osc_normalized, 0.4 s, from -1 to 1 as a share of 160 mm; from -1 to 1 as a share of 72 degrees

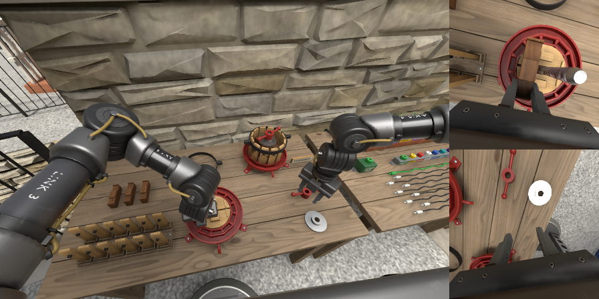R 400 -350 211, -1 1 -100, -83 -56 0, 50. L 396 44 143, 26 2 -96, 6 -100 0, 27. Base. Camera 130 -11 776, 68 -8 -73, -12 -99 0

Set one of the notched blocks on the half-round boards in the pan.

[0.000, 0.000, 0.000, 0.000, 0.000, 0.000, 0.10, -0.013, -0.015, -0.010, 0.000, 0.000, 0.000, 0.72, 0.000, 0.000, 0.000]
